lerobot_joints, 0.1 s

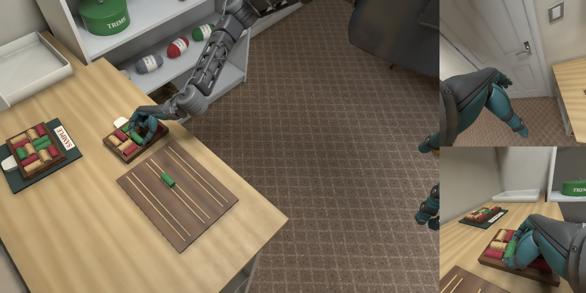R joints -24 50 2 103 -13 -66 143, 438 -609 41, 64 -19 -74, -18 -98 10, 28, tips 14 16 125, 15 73 125, 6 45 63, -10 42 56. L joints 99 33 -71 114 67 -103 88, 493 54 454, 5 -11 -99, -98 -19 -3, 96, tips 15 12 123, 21 -106 124, 4 -106 125, -13 -107 122. Torso joints 506. Base. Camera 808 -76 817, -49 -30 -82, -52 85 -1
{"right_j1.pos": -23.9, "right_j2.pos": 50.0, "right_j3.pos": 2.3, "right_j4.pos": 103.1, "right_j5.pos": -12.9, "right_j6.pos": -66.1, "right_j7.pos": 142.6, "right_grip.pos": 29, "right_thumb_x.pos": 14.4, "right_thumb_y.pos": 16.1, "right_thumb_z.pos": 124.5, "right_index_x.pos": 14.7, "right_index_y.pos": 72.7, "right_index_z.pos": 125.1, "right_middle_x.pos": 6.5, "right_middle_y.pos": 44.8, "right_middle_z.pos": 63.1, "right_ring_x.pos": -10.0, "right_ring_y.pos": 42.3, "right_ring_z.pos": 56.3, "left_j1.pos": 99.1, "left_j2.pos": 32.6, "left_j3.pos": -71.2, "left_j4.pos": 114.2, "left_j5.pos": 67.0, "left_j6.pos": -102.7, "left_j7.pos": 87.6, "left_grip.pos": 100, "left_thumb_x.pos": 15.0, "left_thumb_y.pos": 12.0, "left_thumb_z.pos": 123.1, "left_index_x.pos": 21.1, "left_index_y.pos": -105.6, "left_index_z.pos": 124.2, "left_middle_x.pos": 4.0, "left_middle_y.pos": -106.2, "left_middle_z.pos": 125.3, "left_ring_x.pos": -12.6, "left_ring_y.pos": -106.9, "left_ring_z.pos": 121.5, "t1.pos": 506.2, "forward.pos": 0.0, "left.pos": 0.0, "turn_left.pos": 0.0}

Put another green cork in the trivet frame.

{"right_j1.pos": -23.8, "right_j2.pos": 50.0, "right_j3.pos": 2.4, "right_j4.pos": 103.1, "right_j5.pos": -12.9, "right_j6.pos": -66.1, "right_j7.pos": 142.6, "right_grip.pos": 13, "right_thumb_x.pos": 14.4, "right_thumb_y.pos": 19.1, "right_thumb_z.pos": 124.5, "right_index_x.pos": 14.7, "right_index_y.pos": 69.7, "right_index_z.pos": 125.1, "right_middle_x.pos": 6.5, "right_middle_y.pos": 44.8, "right_middle_z.pos": 63.0, "right_ring_x.pos": -10.0, "right_ring_y.pos": 43.3, "right_ring_z.pos": 56.3, "left_j1.pos": 99.1, "left_j2.pos": 32.6, "left_j3.pos": -71.2, "left_j4.pos": 114.2, "left_j5.pos": 67.0, "left_j6.pos": -102.6, "left_j7.pos": 87.6, "left_grip.pos": 100, "left_thumb_x.pos": 15.0, "left_thumb_y.pos": 11.9, "left_thumb_z.pos": 123.1, "left_index_x.pos": 21.1, "left_index_y.pos": -105.6, "left_index_z.pos": 124.2, "left_middle_x.pos": 4.0, "left_middle_y.pos": -106.2, "left_middle_z.pos": 125.3, "left_ring_x.pos": -12.6, "left_ring_y.pos": -106.9, "left_ring_z.pos": 121.5, "t1.pos": 506.2, "forward.pos": -0.1, "left.pos": -0.2, "turn_left.pos": 0.0}
